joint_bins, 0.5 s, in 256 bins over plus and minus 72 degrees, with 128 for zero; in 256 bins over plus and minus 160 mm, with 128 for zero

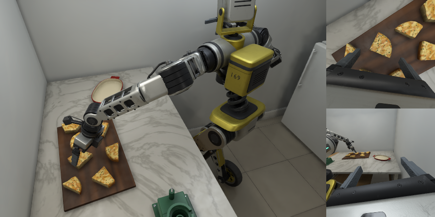R joints -10 48 35 134 -51 66 -51, 314 -200 289, 31 95 -7, 94 -30 17, 110. L joints 55 131 -94 94 -66 38 -18, 120 705 79, 26 26 -93, 48 -87 -11, 110. Torso joints 356. Base. Camera -504 843 760, 59 -50 -64, -64 -77 0

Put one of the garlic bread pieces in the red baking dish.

128 128 128 128 128 128 128 255 146 122 118 91 141 146 88 255 128 128 128 128
